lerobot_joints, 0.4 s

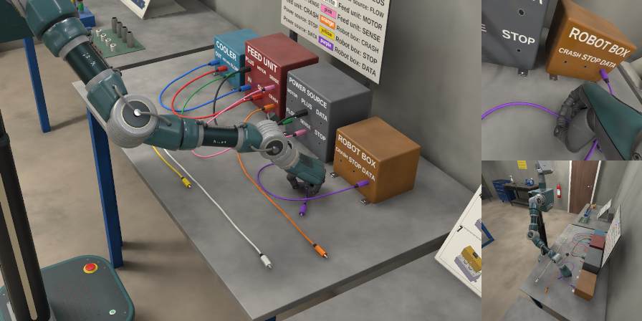R joints 20 44 -18 57 50 -37 17, 578 -470 -4, 8 19 -98, 90 -43 -1, 0, tips 18 39 107, 19 51 108, 7 45 63, -10 41 57, -22 42 51. Torso joints 808. Base. Camera -195 -1547 989, 39 72 -57, 88 -48 0
{"j1.pos": 20.2, "j2.pos": 44.2, "j3.pos": -18.2, "j4.pos": 57.4, "j5.pos": 49.8, "j6.pos": -36.7, "j7.pos": 17.4, "grip.pos": 0, "thumb_x.pos": 17.8, "thumb_y.pos": 38.5, "thumb_z.pos": 106.5, "index_x.pos": 19.2, "index_y.pos": 50.8, "index_z.pos": 108.1, "middle_x.pos": 6.9, "middle_y.pos": 44.9, "middle_z.pos": 62.9, "ring_x.pos": -9.6, "ring_y.pos": 41.4, "ring_z.pos": 56.7, "little_x.pos": -21.8, "little_y.pos": 41.7, "little_z.pos": 51.1, "t1.pos": 808.0, "forward.pos": 0.0, "left.pos": 0.0, "turn_left.pos": 0.0}

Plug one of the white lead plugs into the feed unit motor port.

{"j1.pos": 23.4, "j2.pos": 43.1, "j3.pos": -20.7, "j4.pos": 54.3, "j5.pos": 62.8, "j6.pos": -37.5, "j7.pos": -2.1, "grip.pos": 0, "thumb_x.pos": 21.8, "thumb_y.pos": 62.8, "thumb_z.pos": 88.6, "index_x.pos": 25.1, "index_y.pos": 29.0, "index_z.pos": 88.7, "middle_x.pos": 6.9, "middle_y.pos": 44.5, "middle_z.pos": 63.2, "ring_x.pos": -10.2, "ring_y.pos": 42.1, "ring_z.pos": 55.9, "little_x.pos": -21.4, "little_y.pos": 41.4, "little_z.pos": 51.1, "t1.pos": 807.7, "forward.pos": 0.1, "left.pos": 0.0, "turn_left.pos": 0.0}
